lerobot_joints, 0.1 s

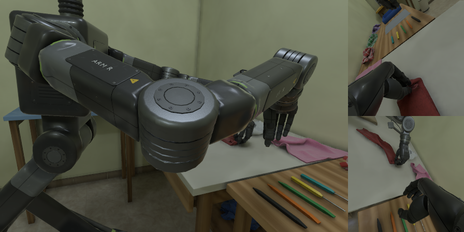R joints 69 40 -54 81 84 -72 -26, 570 -181 942, 0 0 -100, 53 85 0, 37, tips 15 21 124, 21 73 125, 4 73 125, -12 73 122, -28 75 109. L joints 75 18 -79 45 102 -59 -54, 625 97 818, -1 3 -100, -34 94 4, 0, tips 15 -36 125, 22 -51 126, 4 -51 126, -13 -47 121, -28 -49 109. Torso joints 280. Base. Camera 236 -663 1139, 13 96 -26, 99 -12 4
{"right_j1.pos": 68.8, "right_j2.pos": 39.7, "right_j3.pos": -54.1, "right_j4.pos": 81.4, "right_j5.pos": 83.8, "right_j6.pos": -72.2, "right_j7.pos": -25.6, "right_grip.pos": 39, "right_thumb_x.pos": 15.3, "right_thumb_y.pos": 20.8, "right_thumb_z.pos": 124.1, "right_index_x.pos": 21.0, "right_index_y.pos": 72.9, "right_index_z.pos": 124.9, "right_middle_x.pos": 4.0, "right_middle_y.pos": 72.6, "right_middle_z.pos": 124.8, "right_ring_x.pos": -12.3, "right_ring_y.pos": 72.8, "right_ring_z.pos": 121.6, "right_little_x.pos": -27.5, "right_little_y.pos": 75.1, "right_little_z.pos": 109.0, "left_j1.pos": 75.0, "left_j2.pos": 18.2, "left_j3.pos": -78.5, "left_j4.pos": 44.5, "left_j5.pos": 102.2, "left_j6.pos": -58.7, "left_j7.pos": -54.5, "left_grip.pos": 0, "left_thumb_x.pos": 14.5, "left_thumb_y.pos": -36.3, "left_thumb_z.pos": 125.4, "left_index_x.pos": 21.7, "left_index_y.pos": -50.7, "left_index_z.pos": 125.8, "left_middle_x.pos": 3.9, "left_middle_y.pos": -50.7, "left_middle_z.pos": 125.9, "left_ring_x.pos": -12.5, "left_ring_y.pos": -47.2, "left_ring_z.pos": 121.2, "left_little_x.pos": -28.0, "left_little_y.pos": -49.1, "left_little_z.pos": 109.4, "t1.pos": 280.1, "forward.pos": 0.0, "left.pos": 0.0, "turn_left.pos": 0.0}

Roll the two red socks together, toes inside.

{"right_j1.pos": 68.8, "right_j2.pos": 39.7, "right_j3.pos": -54.1, "right_j4.pos": 81.4, "right_j5.pos": 83.8, "right_j6.pos": -72.2, "right_j7.pos": -25.5, "right_grip.pos": 39, "right_thumb_x.pos": 15.3, "right_thumb_y.pos": 20.9, "right_thumb_z.pos": 124.1, "right_index_x.pos": 21.0, "right_index_y.pos": 73.0, "right_index_z.pos": 124.9, "right_middle_x.pos": 4.4, "right_middle_y.pos": 71.8, "right_middle_z.pos": 124.6, "right_ring_x.pos": -12.0, "right_ring_y.pos": 72.3, "right_ring_z.pos": 121.2, "right_little_x.pos": -27.3, "right_little_y.pos": 75.5, "right_little_z.pos": 109.4, "left_j1.pos": 74.7, "left_j2.pos": 18.8, "left_j3.pos": -78.4, "left_j4.pos": 45.0, "left_j5.pos": 102.3, "left_j6.pos": -58.7, "left_j7.pos": -54.7, "left_grip.pos": 0, "left_thumb_x.pos": 19.4, "left_thumb_y.pos": -72.9, "left_thumb_z.pos": 107.6, "left_index_x.pos": 18.4, "left_index_y.pos": -31.2, "left_index_z.pos": 116.6, "left_middle_x.pos": 4.8, "left_middle_y.pos": -40.8, "left_middle_z.pos": 120.0, "left_ring_x.pos": -12.5, "left_ring_y.pos": -47.1, "left_ring_z.pos": 121.2, "left_little_x.pos": -27.9, "left_little_y.pos": -49.0, "left_little_z.pos": 109.4, "t1.pos": 280.0, "forward.pos": -0.2, "left.pos": 0.1, "turn_left.pos": 0.0}
